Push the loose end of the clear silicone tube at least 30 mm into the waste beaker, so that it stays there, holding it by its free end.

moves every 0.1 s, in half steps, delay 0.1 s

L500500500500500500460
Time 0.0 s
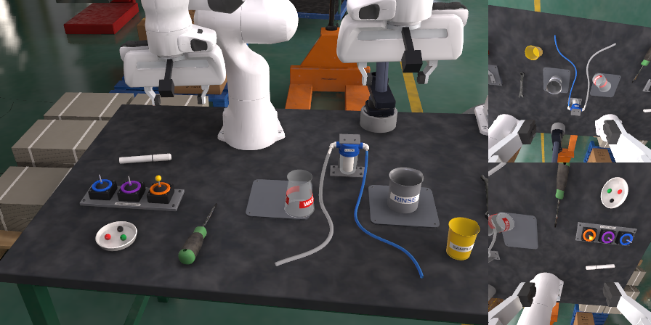C533 R460622493500600500400500504080e496528599 L561600459500600500400500504080e656529530

L492508497500504500460
L482518494497510500460
L468536490497518500467
L454550485494528501500
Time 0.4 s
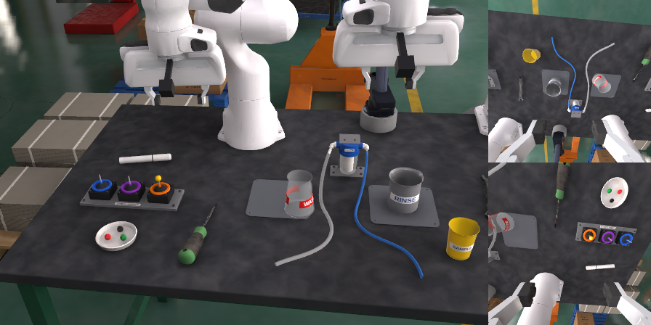C533 R460622493500600500400500504080e496528599 L555605457500600498401500514035e654531526

L446564479494532501500
L441568480494536501500
L440574477493536503500
L439578479492536504500
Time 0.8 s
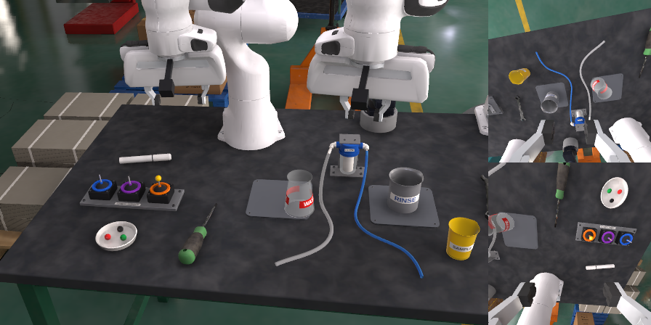C533 R460622493500600500400500504080e496528599 L544618453498600495407500537035e647541514

L441582480492536504500
L442588481492536504500
L445592481494536505500
L450594484494534505500
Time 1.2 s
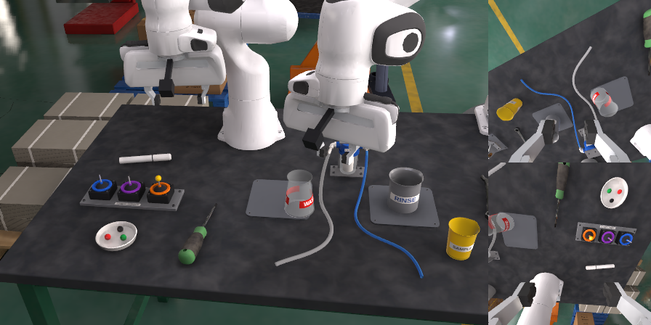C533 R460622493500600500400500504080e496528599 L532637449494600492421500561035e638554505

L458598483494530505500
L465602487495528507500
L476602493497522505500e480566473
L486598495495516504500
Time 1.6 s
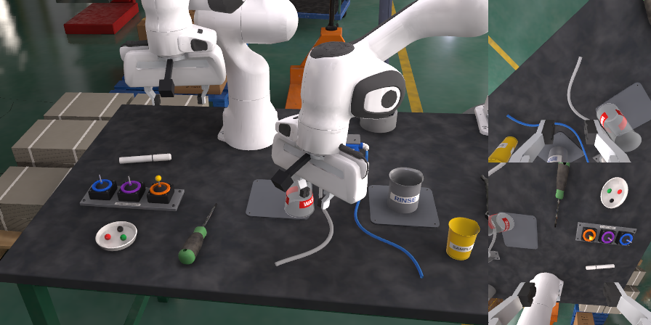C533 R460622493500600500400500504080e496528599 L524658446490599491435500576035e631569499

L492582497498512503500
L498560499499508502500
L501534498499504502500
L500514500
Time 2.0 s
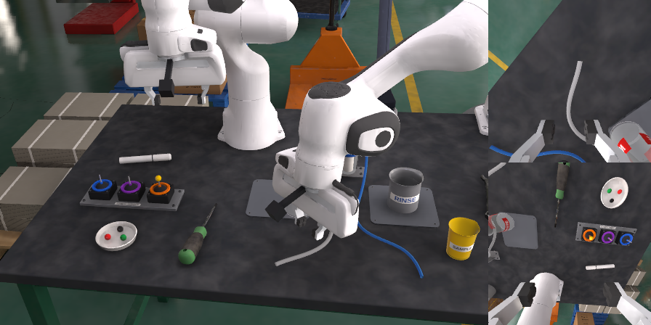C533 R460622493500600500400500504080e496528599 L523672446488599491441500581035e629577497

L500504500499500502500
hold
hold
L501510498
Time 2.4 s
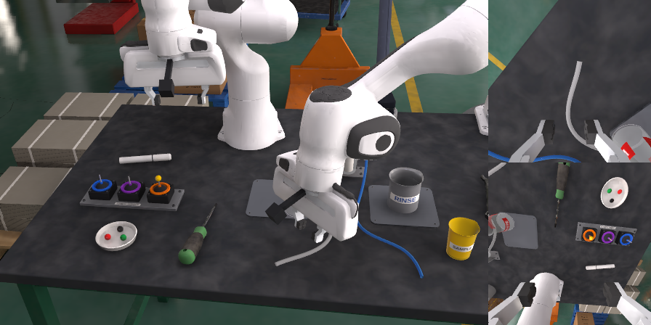C533 R460622493500600500400500504080e496528599 L523672446487599491441500580035e629577497

L501526498
L500544500
L499548502
L500548503
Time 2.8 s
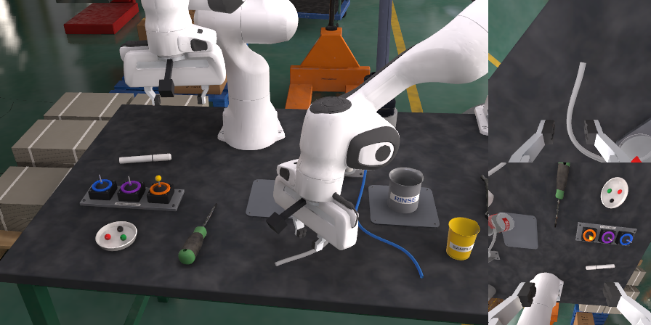C533 R460622493500600500400500504080e496528599 L524682446488599491441500580035e627582496

L500538500
L501522498
L500508500
hold
